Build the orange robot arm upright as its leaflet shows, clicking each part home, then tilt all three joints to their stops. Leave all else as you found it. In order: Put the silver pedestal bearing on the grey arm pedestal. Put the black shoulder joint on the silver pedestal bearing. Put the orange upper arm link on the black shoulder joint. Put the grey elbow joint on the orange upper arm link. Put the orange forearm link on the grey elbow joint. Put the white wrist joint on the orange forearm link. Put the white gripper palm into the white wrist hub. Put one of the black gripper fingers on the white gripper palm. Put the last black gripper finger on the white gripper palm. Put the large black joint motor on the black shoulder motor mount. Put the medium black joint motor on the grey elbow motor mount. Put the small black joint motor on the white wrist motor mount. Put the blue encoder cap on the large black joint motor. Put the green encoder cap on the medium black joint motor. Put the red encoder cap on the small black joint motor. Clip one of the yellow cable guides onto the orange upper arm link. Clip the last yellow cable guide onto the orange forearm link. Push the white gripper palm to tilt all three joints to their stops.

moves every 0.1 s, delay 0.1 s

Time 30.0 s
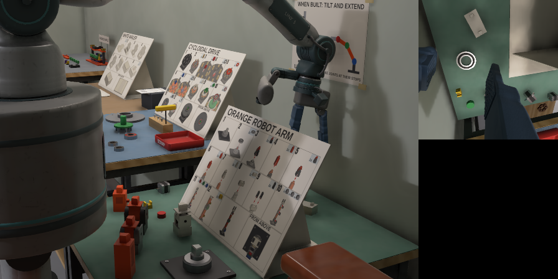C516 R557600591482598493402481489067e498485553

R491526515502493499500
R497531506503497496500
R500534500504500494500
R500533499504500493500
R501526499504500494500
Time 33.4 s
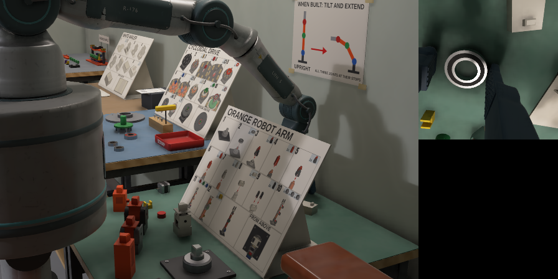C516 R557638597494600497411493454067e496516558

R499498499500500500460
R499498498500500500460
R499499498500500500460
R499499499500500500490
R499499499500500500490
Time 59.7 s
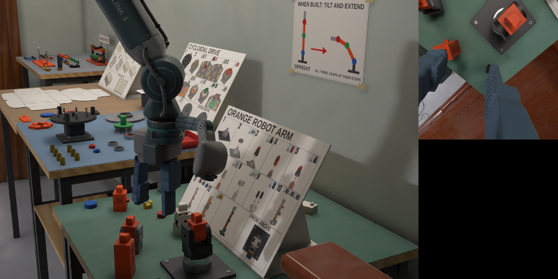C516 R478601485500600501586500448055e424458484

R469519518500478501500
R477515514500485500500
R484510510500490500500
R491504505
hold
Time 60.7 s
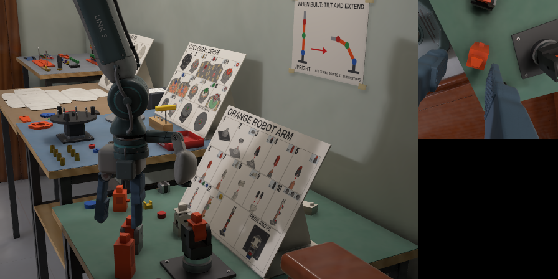C516 R463611493499600500599500484055e424459490

R499521501500499499500
R499520501
R498519501
R498517500
R497514500
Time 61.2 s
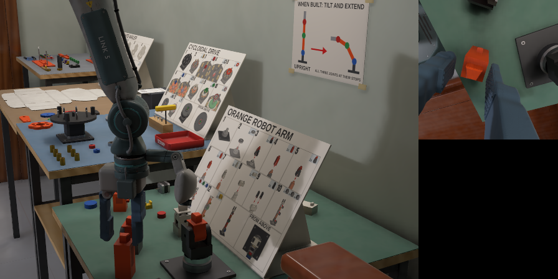C516 R463621493500600500599500485045e428468491

R496510501
R497504501
hold
hold
R499499500500500500460
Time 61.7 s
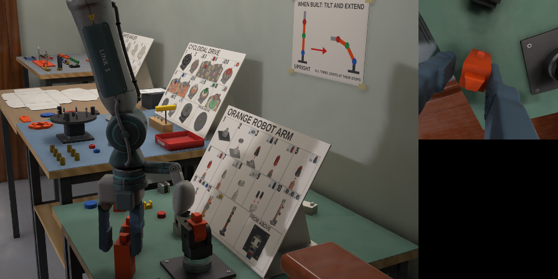C516 R463626493500600500599500485045e429472491

R499499500500500500460
R499499500500500500460
R499499501500500500467
hold
hold
hold
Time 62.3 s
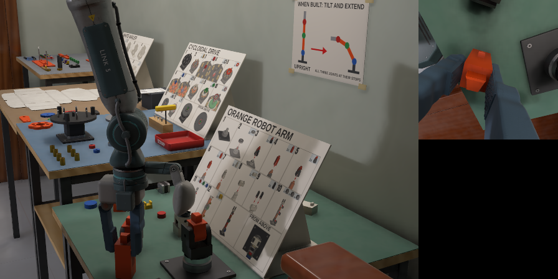C516 R463626493500600500599500485032e429472491

hold
R500488500500498500500
R502477501500494500500
R508467503500485500500
R512464505500475500500
R516463506500469500500
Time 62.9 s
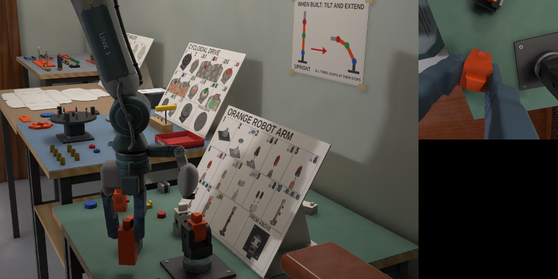C516 R465616494500600500600500500032e427466491

R517465506500468500500
R518467506500468500500
R518469506501468500500
R517472506501467500500
R517475506500467499500
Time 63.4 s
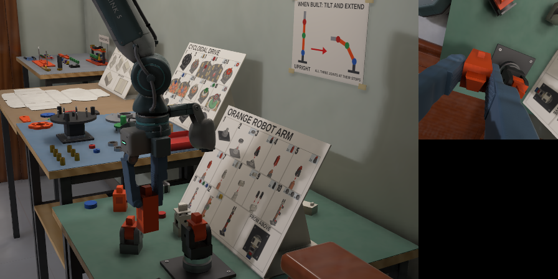C516 R475599497500600501582500557032e423456492

R517478506500467499500
R517481506500467500500
R517484506500467500500
R517487507501468500500
R517490507501468500500
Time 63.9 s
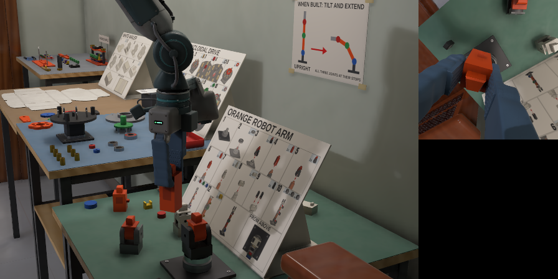C516 R484590500500600500534500594032e421454493

R517492506500467499500
R517495506500468499500
R516496506500469499500
R514498505501473499500
R511499504501478500500
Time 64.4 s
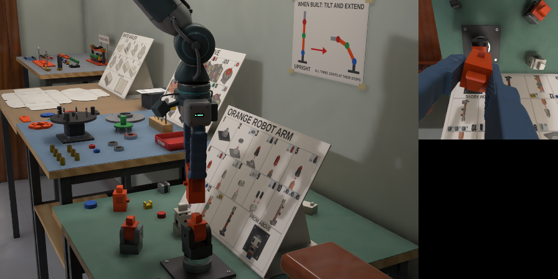C516 R494587503499600501476499597032e423458494

R508498503500484500500
R505498502500489499500
R502499501500494499500
hold
hold
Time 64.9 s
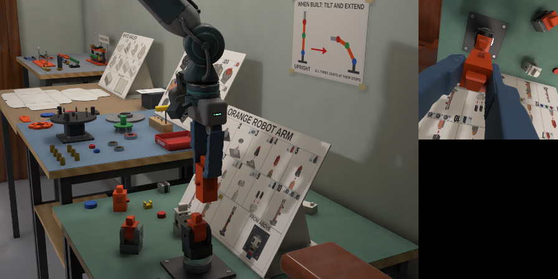C516 R498587504499600501455499589032e425462494

hold
R491503497499499500500
R484509493
R485513493
R491513496
R496508499
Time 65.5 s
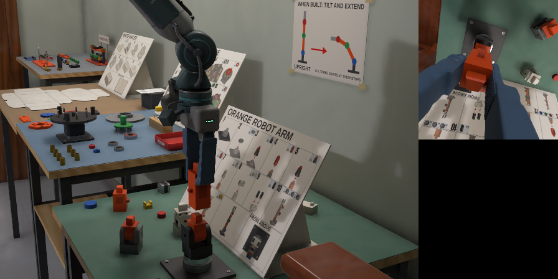C516 R494591502500600500454499589032e425461494

hold
hold
hold
R498499501
R498501501
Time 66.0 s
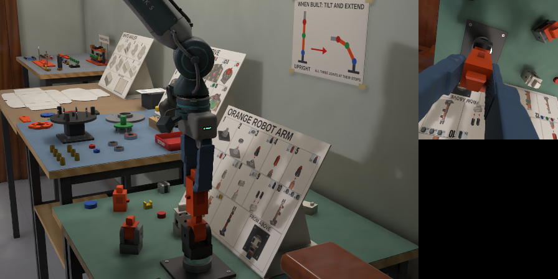C516 R493593501499600500454499589032e425462494

R498503501
R499504500
R499504500
R498504500
R498503500
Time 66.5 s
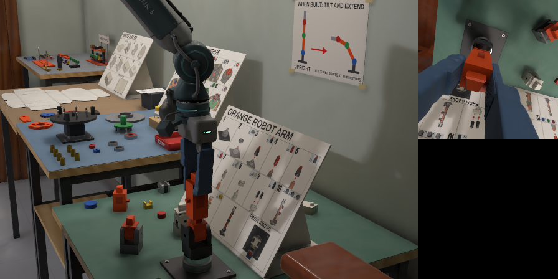C516 R493596501499600500454499589032e426464494

R499503500
R499504500
R499504501
R498503501
R498505501
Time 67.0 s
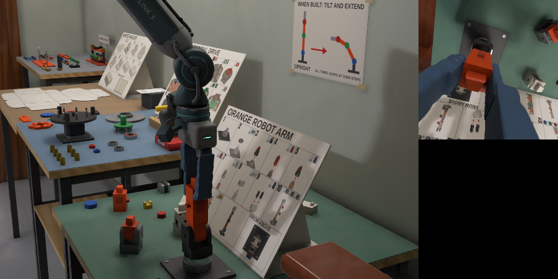C516 R493598501499600500454499589032e427465494

R498508500
R498510500
R498511500
R498513500
R500499500500500500500
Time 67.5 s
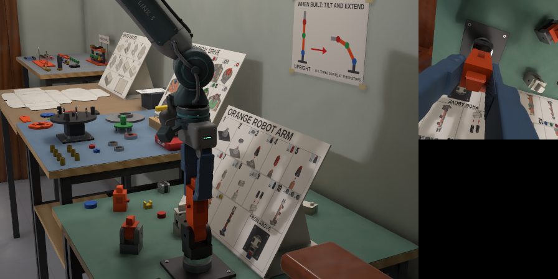C516 R493598501500600500454500589032e427466494

R499499500
hold
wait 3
R498499500501500501500
R498498500
R498497500
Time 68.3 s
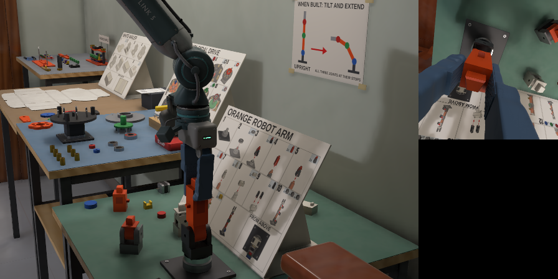C516 R493598501500600499454500589032e427466494

hold
hold
R498497501501500501518
hold
hold
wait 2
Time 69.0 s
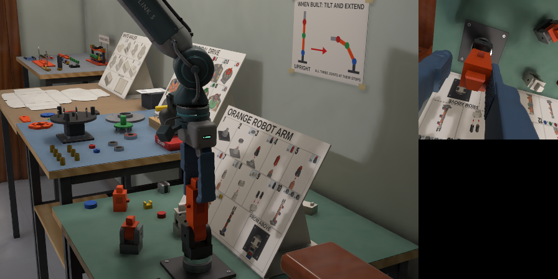C516 R493598501499600500455500589050e427465494

hold
R498490501499500499500
R497481503
R495473505499501499500
R491472506500503500500
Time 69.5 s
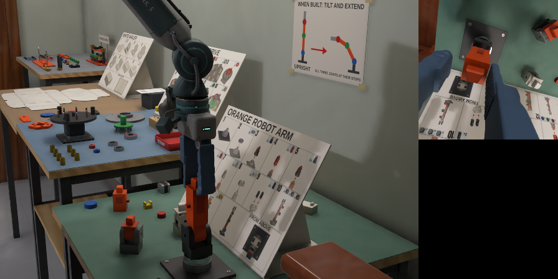C516 R492593502500600499455500589050e425462494

R480474513500509500500
R468481521500516500500
R460492527500520500500
R457504528500521500500
R459519527500520501500
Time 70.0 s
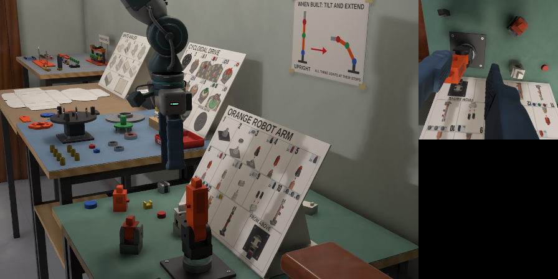C516 R478584512501600499478501598050e417449499

R463529525501519501500
R467537521501516500500
R472539518500514500500
R477538514500511500500
R483534511501508500500
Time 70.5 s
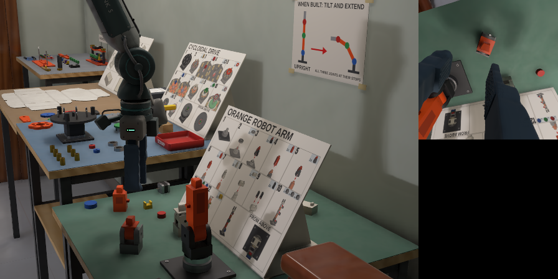C516 R462602524500600499509501600050e417453509

R490526505
R496518502
R499509500500500499500
hold
R499498500500500500500
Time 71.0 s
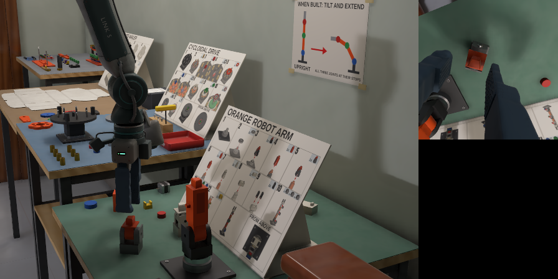C516 R458613526500600500514500599050e421462513

hold
hold
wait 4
R500499499
hold
R499499500
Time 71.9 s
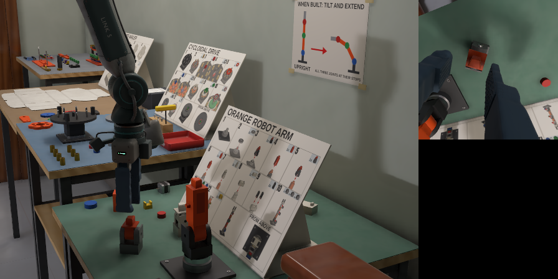C516 R458613526500600500514500599050e421462513

hold
R499504501
R499513501
R498520501
R498522500
